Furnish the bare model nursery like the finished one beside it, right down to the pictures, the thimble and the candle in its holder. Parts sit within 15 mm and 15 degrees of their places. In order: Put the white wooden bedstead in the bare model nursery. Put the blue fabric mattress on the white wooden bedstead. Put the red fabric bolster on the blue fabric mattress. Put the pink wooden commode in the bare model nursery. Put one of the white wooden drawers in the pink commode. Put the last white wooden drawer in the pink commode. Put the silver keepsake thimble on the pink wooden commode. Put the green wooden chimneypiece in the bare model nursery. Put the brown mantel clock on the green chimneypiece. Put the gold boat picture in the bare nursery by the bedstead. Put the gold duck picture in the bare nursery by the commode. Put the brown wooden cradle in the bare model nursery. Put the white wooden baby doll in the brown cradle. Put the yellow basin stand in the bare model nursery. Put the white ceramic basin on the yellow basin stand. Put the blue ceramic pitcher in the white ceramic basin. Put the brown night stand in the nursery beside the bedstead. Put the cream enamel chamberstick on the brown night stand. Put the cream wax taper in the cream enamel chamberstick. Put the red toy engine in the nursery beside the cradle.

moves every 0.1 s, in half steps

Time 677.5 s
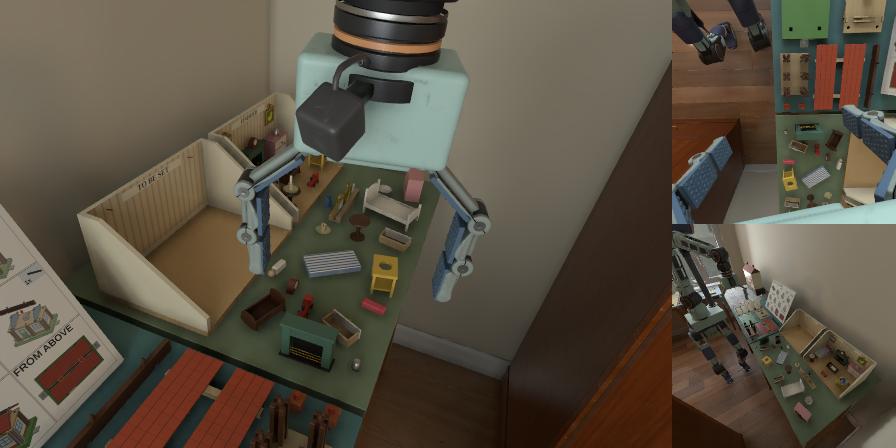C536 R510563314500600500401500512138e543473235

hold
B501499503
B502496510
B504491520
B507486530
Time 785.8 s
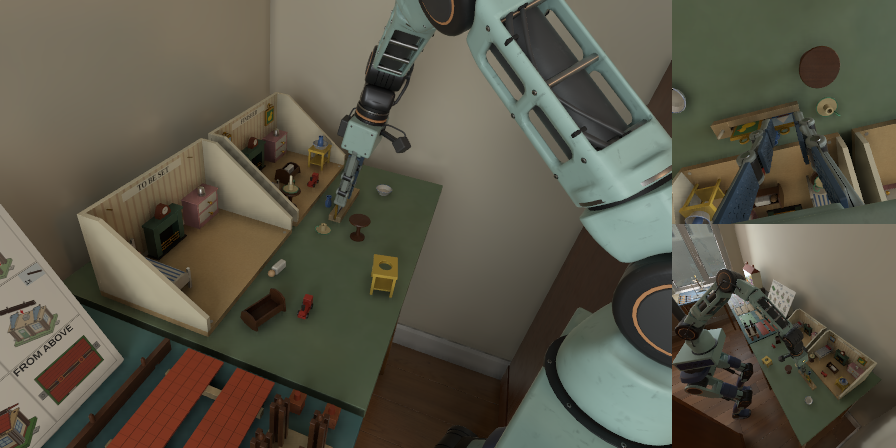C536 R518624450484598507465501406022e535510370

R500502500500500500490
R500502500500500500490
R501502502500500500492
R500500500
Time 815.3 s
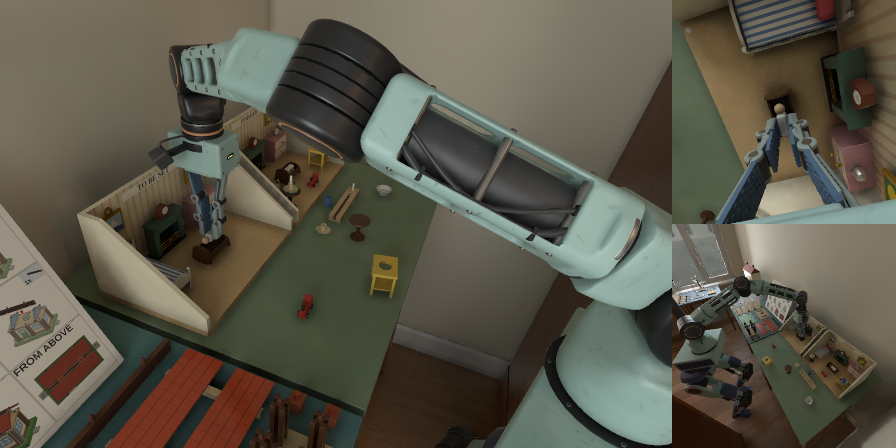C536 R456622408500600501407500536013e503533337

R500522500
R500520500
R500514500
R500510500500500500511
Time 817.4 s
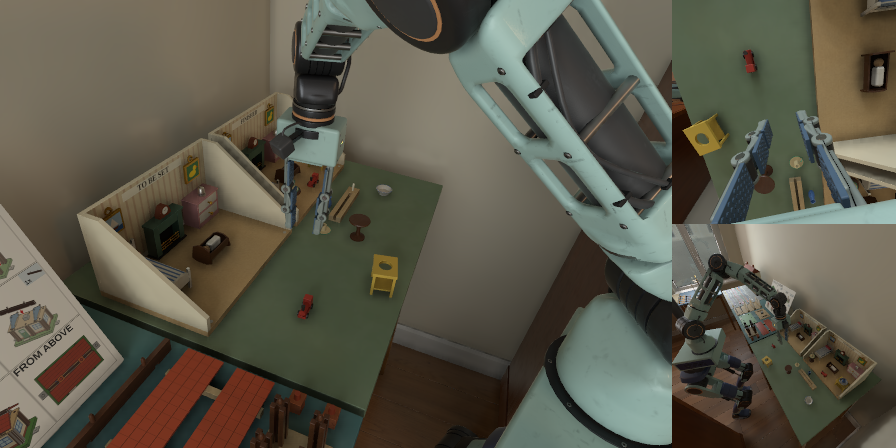C536 R501609401498600500403498523043e517504323

R605490481501490497500
R606494483501490497500e541460493
R604502484498490496500e536468500
R600510486498492496500e535470507
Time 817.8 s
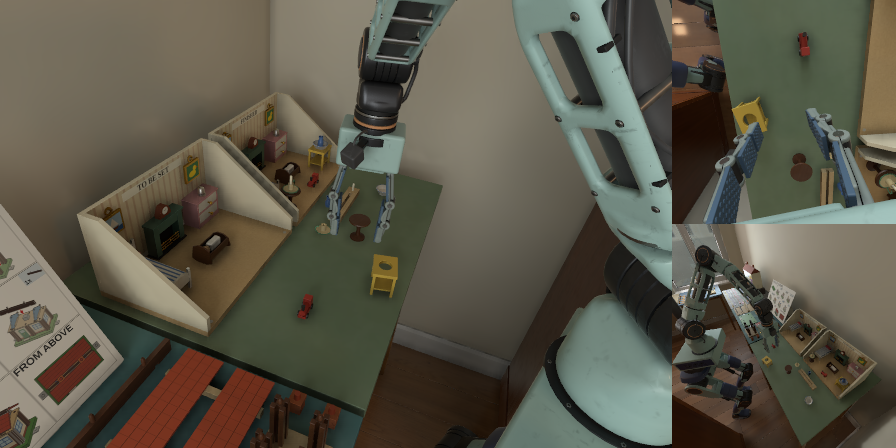C536 R523609397499600500401499515062e527494322

R585518487499494498500e526478512
R564526490499496498500
R538526495
R514520497
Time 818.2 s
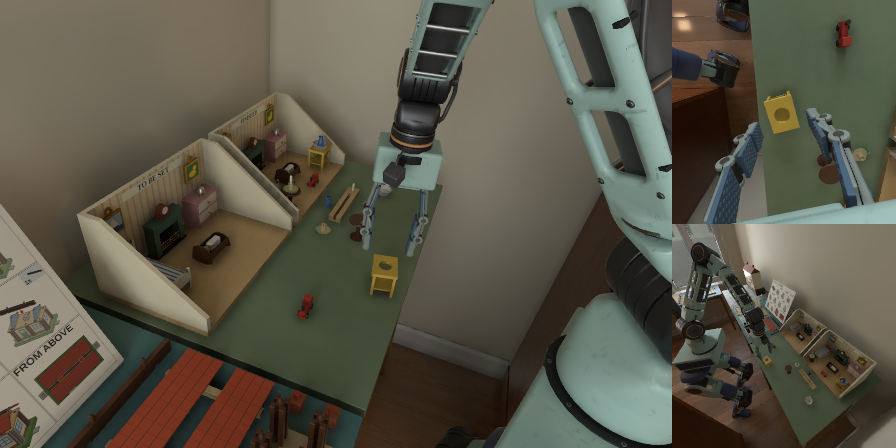C536 R535614395499600500401499513062e531491325

R504512500
R502504499500498500500
R500500500
hold
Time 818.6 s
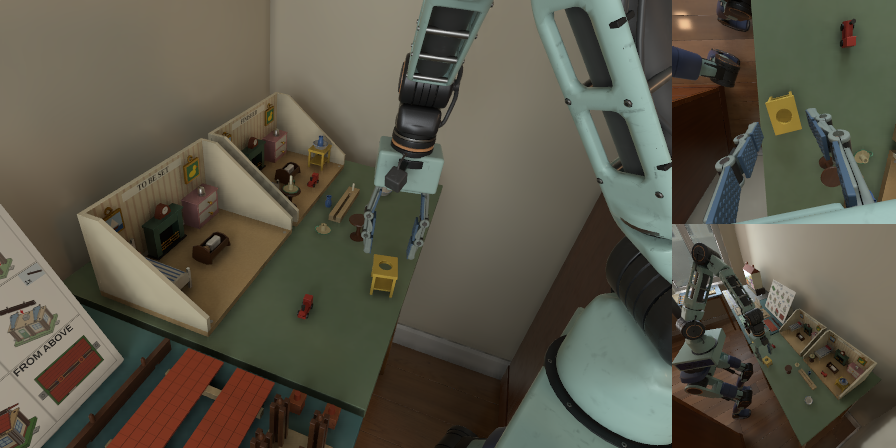C536 R536615395499600500401499512062e531491326

R498502501
R500508500
R500514500
R500528500
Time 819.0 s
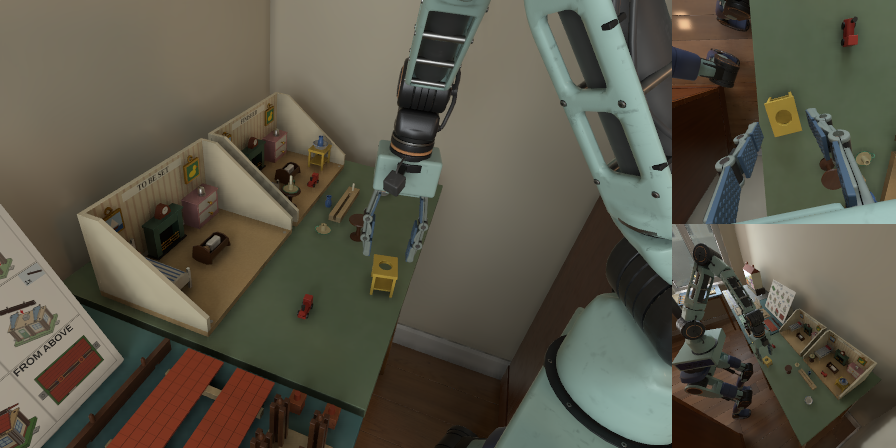C536 R535617395499600500401499512062e530492327

R500540500502500499500
R501540502
R500532500
R502522499
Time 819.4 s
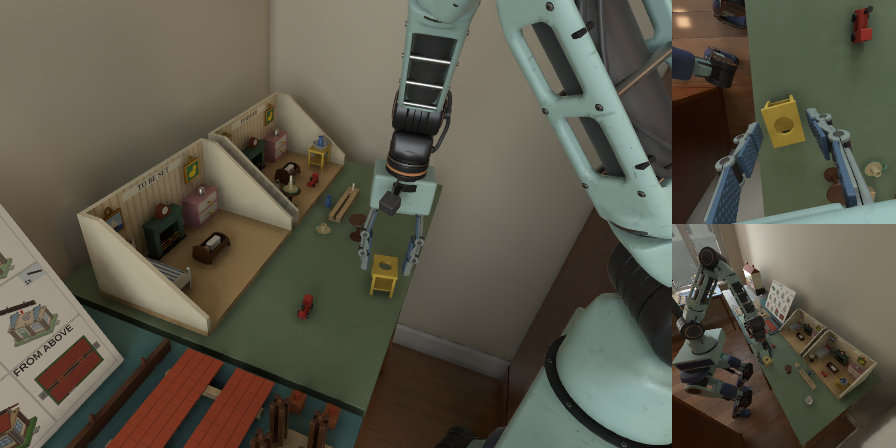C536 R536625395500600500401500512062e527495331

R500514500
R500506500
hold
hold
R500500500500500500477
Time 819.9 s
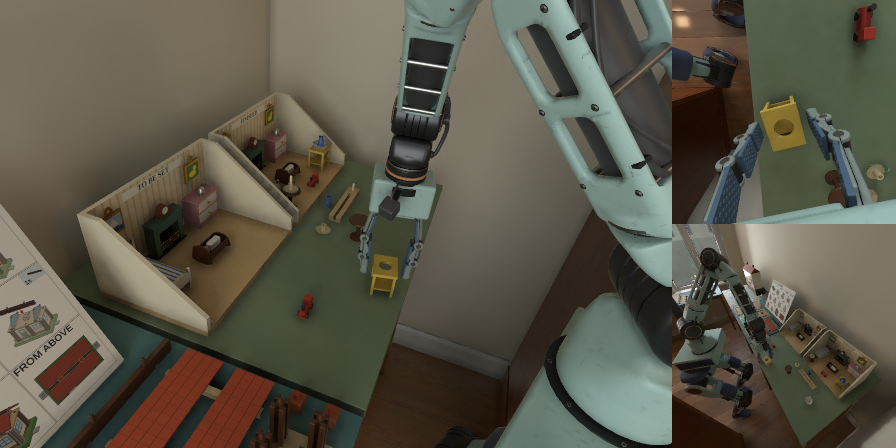C536 R536626395500600501401500512062e527496332

hold
hold
hold
hold
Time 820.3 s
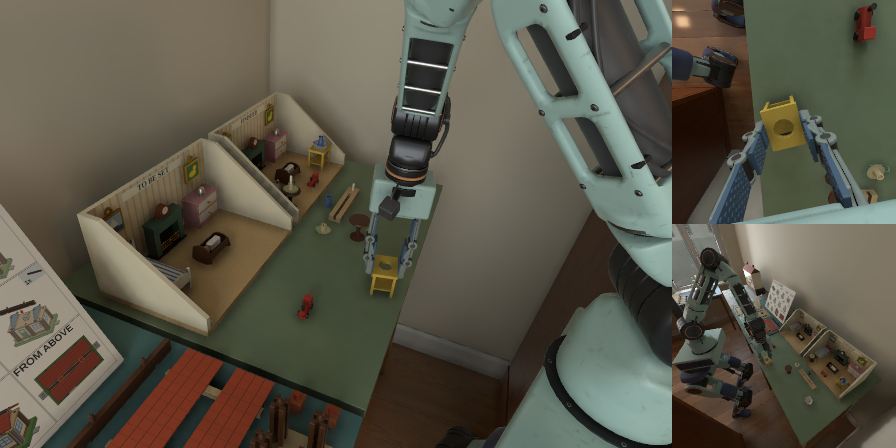C536 R536626395500600501401500512043e527496332

hold
hold
R500500500500500500496
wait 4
R498488501
R495474503e501496484
R477462512500502500500
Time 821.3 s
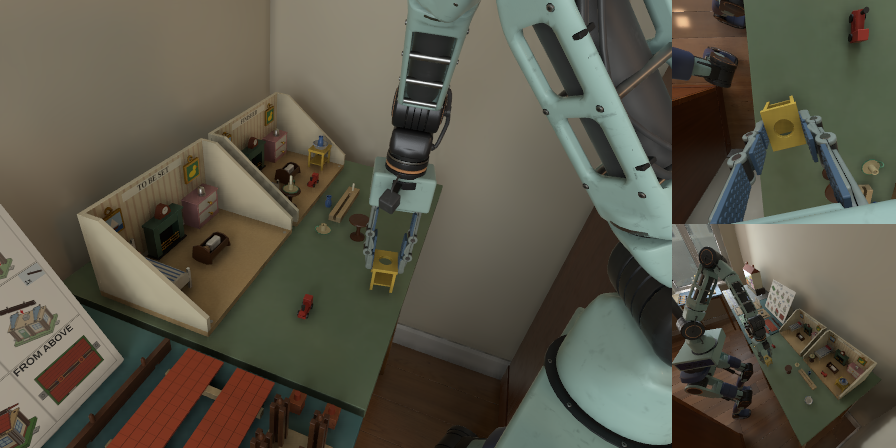C536 R535623396500600501401500512043e527495330

R455458522500506500500
R435458535499508498500
R420464542500508500500
R410470545500510500500
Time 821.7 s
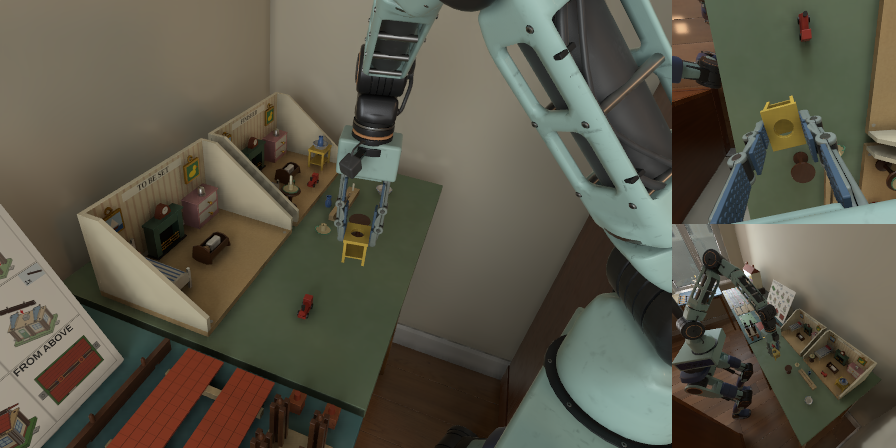C536 R519614404501600500402501518043e524498328

R410476545501510502500e466540512
R410482547501512502500
R408484548501512502500
R406490549501512502500
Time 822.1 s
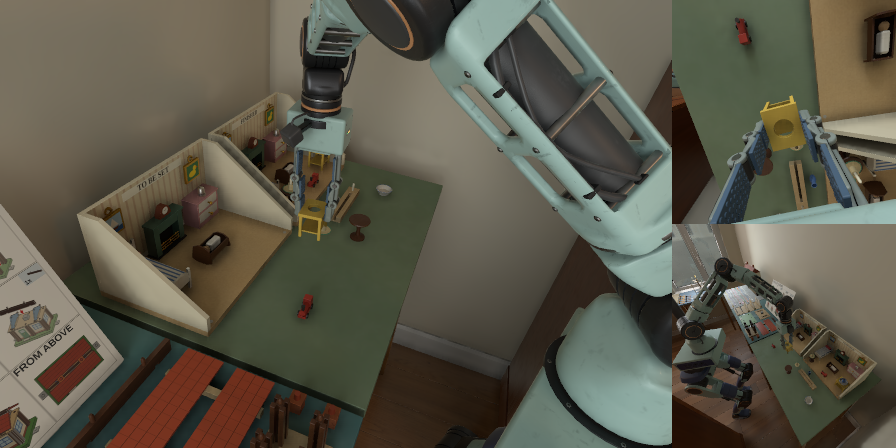C536 R499609414501600500404501527043e516508332

R408496548501510502500
R408502548501510502500e475558544
R413510545502510504500e478560546
R427522537502508504500e484556544
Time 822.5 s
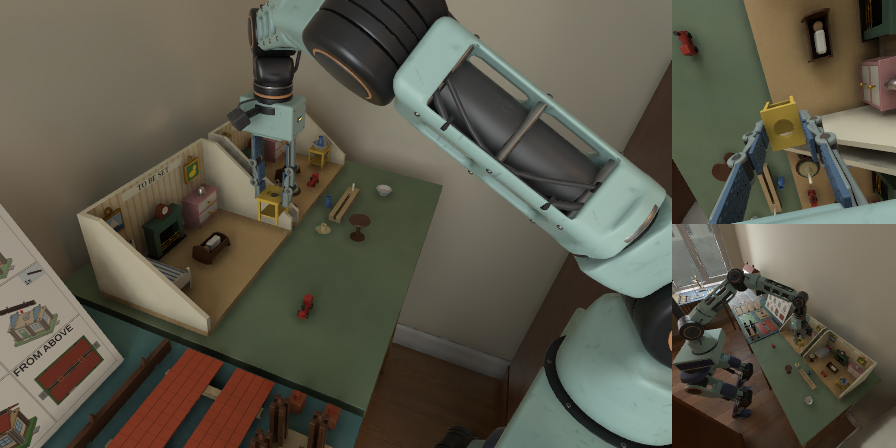C536 R480610424501600500406501534043e510521342

R444530528e489546537
R469528518502502504500e493530521
R488520508
R496510502
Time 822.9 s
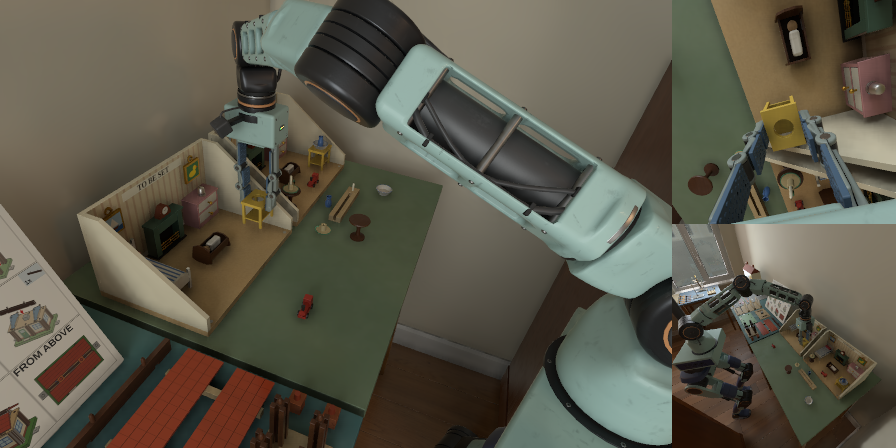C536 R474616427500600501407500536043e509528348

R498502501500500500500
R500500500
hold
R500500500
